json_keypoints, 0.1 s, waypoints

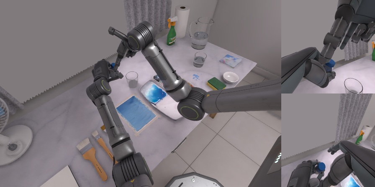R 774 -102 281, 36 39 -85, 70 -71 -4, 114, tips 18 -13 147, 28 124 148, 7 125 149, -12 48 78, -26 47 71. L 819 -81 190, 31 -59 -74, -87 13 -47, 0, tips 29 -40 145, 20 -61 144, 7 -55 71, -12 -52 66, -26 -50 60. Camera 246 181 728, 50 -38 -78, -66 -75 -6
{"right": {"points": [731.4, -148.8, 382.8, 727.1, -53.6, 283.6, 821.0, -149.4, 278.5], "thumb": [17.6, -13.1, 146.7], "index": [28.5, 124.4, 148.3], "middle": [7.4, 124.6, 149.2], "ring": [-11.9, 47.8, 78.4], "little": [-25.8, 46.9, 70.6]}, "left": {"points": [780.9, -10.1, 278.8, 809.9, -79.9, 185.1, 827.3, -82.4, 194.5], "thumb": [29.3, -40.0, 145.1], "index": [20.5, -60.9, 144.4], "middle": [7.2, -54.5, 71.0], "ring": [-12.1, -51.8, 66.3], "little": [-26.2, -50.0, 60.0]}}

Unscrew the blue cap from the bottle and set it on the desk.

{"right": {"points": [733.0, -149.7, 382.0, 728.9, -55.2, 282.9, 822.0, -149.3, 277.8], "thumb": [17.6, -6.1, 147.7], "index": [28.5, 119.4, 149.3], "middle": [7.4, 122.1, 149.1], "little": [-25.4, 46.9, 70.3]}, "left": {"points": [780.3, -8.8, 278.2, 809.0, -79.3, 185.0, 826.4, -82.0, 194.5], "thumb": [25.6, -82.5, 123.8], "index": [27.6, -30.9, 125.4], "middle": [7.5, -53.5, 75.3], "ring": [-12.4, -51.7, 66.3], "little": [-25.7, -50.0, 60.1]}}
